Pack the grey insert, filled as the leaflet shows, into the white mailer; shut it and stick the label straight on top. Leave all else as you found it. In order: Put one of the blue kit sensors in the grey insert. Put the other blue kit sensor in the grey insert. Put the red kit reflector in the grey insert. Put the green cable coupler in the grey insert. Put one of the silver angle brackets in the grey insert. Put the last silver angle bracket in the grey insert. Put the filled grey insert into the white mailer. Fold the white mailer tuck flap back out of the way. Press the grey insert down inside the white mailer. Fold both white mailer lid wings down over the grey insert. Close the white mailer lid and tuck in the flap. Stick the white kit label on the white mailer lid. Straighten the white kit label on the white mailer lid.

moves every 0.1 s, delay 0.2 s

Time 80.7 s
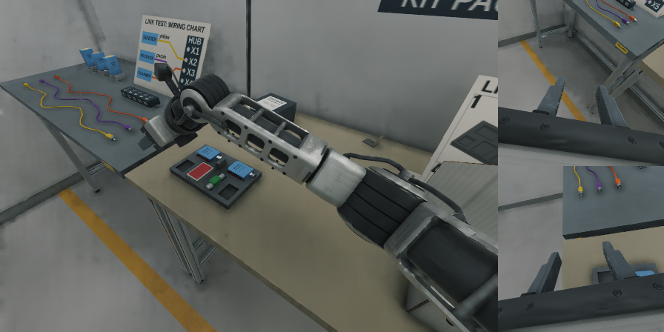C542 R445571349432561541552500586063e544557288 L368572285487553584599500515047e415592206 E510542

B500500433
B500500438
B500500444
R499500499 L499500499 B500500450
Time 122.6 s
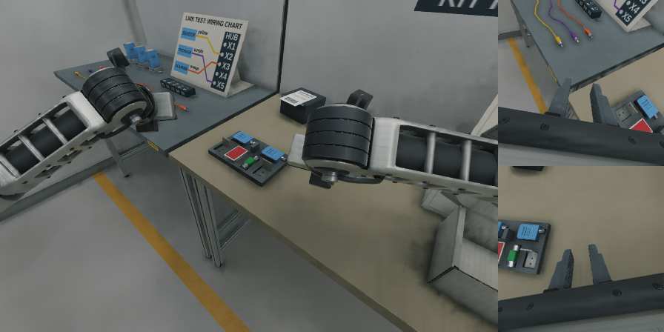C542 R537574327527574562592499461024e590546285 L444565364486557581598500518030e394563283 E510542

L501500500 B492500548
B493500539
R501500500 B494500530
L501500500 B496500522
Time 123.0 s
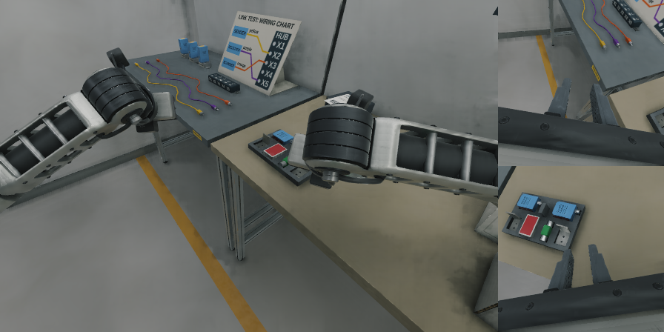C542 R537574327527574562592499461024e591546284 L445565364486558581598500518030e395563285 E510542

B498500512
R501500500 L502500501
L501500501
R501500500
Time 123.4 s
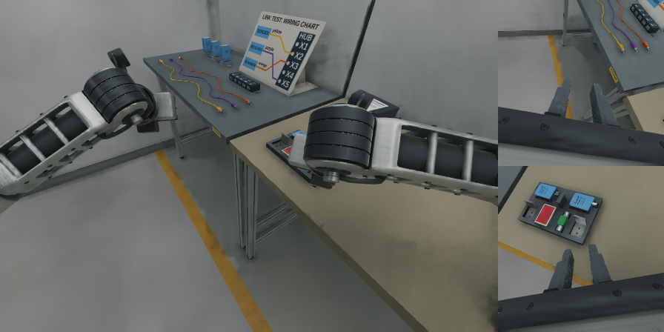C542 R537574327527574562592499461024e592546283 L445565364486558580598500518030e396563287 E510542

hold
hold
R504504520499508501500e493487506
R508508540497516502500e485474512
